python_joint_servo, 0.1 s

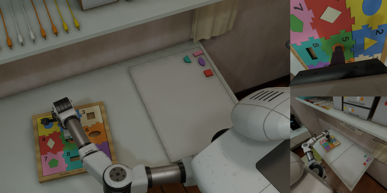R joints -72 96 98 80 83 83 -76, 746 319 34, 0 0 -100, 93 -37 0, 0. Torso joints 542. Base. Camera -19 538 1426, 44 -34 -83, -60 -80 1
arm.servo_j([-1.252, 1.672, 1.706, 1.396, 1.450, 1.453, -1.318])
arm.gripper.move(0.000)
torso.move(0.542)
base.move(0.000, 0.000, 0.000)

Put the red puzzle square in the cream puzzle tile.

arm.servo_j([-1.252, 1.677, 1.703, 1.402, 1.447, 1.456, -1.324])
arm.gripper.move(0.001)
